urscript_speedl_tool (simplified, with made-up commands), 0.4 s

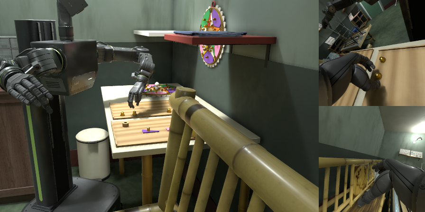R -261 179 607, 69 69 -20, 32 -54 -78, 81, tips 13 -10 103, 18 89 104, 3 90 105, -11 90 102, -24 88 86. L -121 382 1291, 0 100 0, 48 0 88, 34, tips 12 -16 104, 20 -63 105, 5 -63 105, -8 -34 56, -18 -33 50. Base. Camera 437, 0 29 96, 100 -1 0

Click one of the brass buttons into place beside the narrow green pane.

right: speedl(in_tool([0.000, 0.000, -0.001, 0.00, 0.00, 0.00]), a=5)
right: rq_move(0)
right: set_thumb([0.000, 0.000, 0.000])
right: set_index([0.000, 0.000, 0.000])
right: set_middle([0.000, 0.000, 0.000])
right: set_ring([0.000, 0.000, 0.000])
right: set_little([0.000, 0.000, 0.000])
left: speedl(in_tool([-0.002, -0.002, 0.011, 0.00, 0.00, 0.01]), a=5)
left: rq_move(146)
left: set_thumb([0.000, 0.000, 0.000])
left: set_index([0.000, 0.000, 0.000])
left: set_middle([0.000, 0.000, 0.000])
left: set_ring([0.000, 0.000, 0.000])
left: set_little([0.000, 0.000, 0.000])
set_base([0.000, 0.000, 0.000])
